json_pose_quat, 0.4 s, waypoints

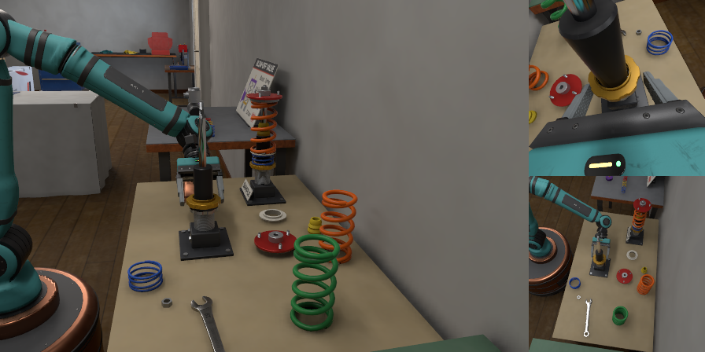R 545 -334 120, -22 -79 -57, -96 27 0, 89. Camera 193 -1257 529, 47 82 -33, 87 -49 3
{"arm": {"position": [0.545, -0.334, 0.120], "rotation": [0.370, 0.533, -0.708, 0.280], "gripper": 0.089}}

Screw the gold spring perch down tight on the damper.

{"arm": {"position": [0.548, -0.351, 0.120], "rotation": [0.370, 0.532, -0.709, 0.278], "gripper": 0.088}}
